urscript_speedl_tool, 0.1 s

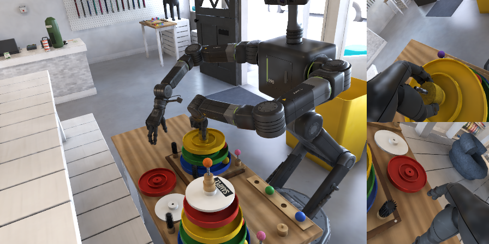R -190 712 1183, 0 100 0, -48 0 -88, 96, tips 15 -11 123, 24 105 125, 6 105 126, -10 40 66, -21 39 60. L 22 676 1106, 0 100 0, 4 0 -100, 36, tips 15 -20 124, 24 -71 126, 7 -72 125, -10 -42 57, -22 -42 52. Base. Camera 845, -5 48 88, 99 10 0

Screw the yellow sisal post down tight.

speedl(in_tool([0.000, 0.000, 0.000, 0.00, 0.00, 0.00]), a=5) # right
rq_move(0) # right
set_thumb([0.000, 0.000, 0.000]) # right
set_index([0.000, 0.000, 0.000]) # right
set_middle([0.000, 0.000, 0.000]) # right
set_ring([0.000, 0.000, 0.000]) # right
set_little([0.000, 0.000, 0.000]) # right
speedl(in_tool([0.000, 0.000, 0.000, 0.01, 0.02, 1.96]), a=5) # left
rq_move(199) # left
set_thumb([0.000, 0.000, 0.000]) # left
set_index([0.000, 0.000, 0.000]) # left
set_middle([0.000, 0.000, 0.000]) # left
set_ring([0.000, 0.000, 0.000]) # left
set_little([-0.006, -0.006, -0.012]) # left
set_base([0.000, 0.000, 0.00])
